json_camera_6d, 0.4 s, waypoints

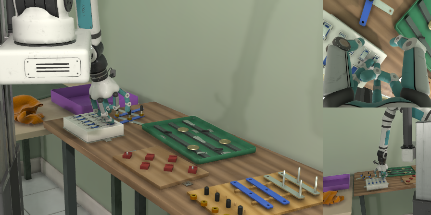R -168 30 1851, 24 86 45, 33 36 -87, 49, tips 0 -60 147, 56 -18 146, -12 -17 93, -10 14 148, -17 -6 148. Camera 634, 1 -96 -29
{"arm": {"position": [-0.168, 0.030, 1.851], "rotation": [0.913, -0.359, 0.193, 0.327, 0.362, -0.873], "gripper": 0.049, "thumb": [0.000, -0.060, 0.147], "index": [0.056, -0.018, 0.146], "middle": [-0.012, -0.017, 0.093], "ring": [-0.010, 0.014, 0.148], "little": [-0.017, -0.006, 0.148]}}

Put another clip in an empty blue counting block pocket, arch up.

{"arm": {"position": [-0.167, 0.033, 1.851], "rotation": [0.912, -0.360, 0.199, 0.334, 0.368, -0.868], "gripper": 0.048, "thumb": [0.000, -0.060, 0.147], "index": [0.057, -0.019, 0.147], "middle": [-0.012, -0.017, 0.094], "ring": [-0.010, 0.013, 0.147], "little": [-0.016, -0.004, 0.146]}}
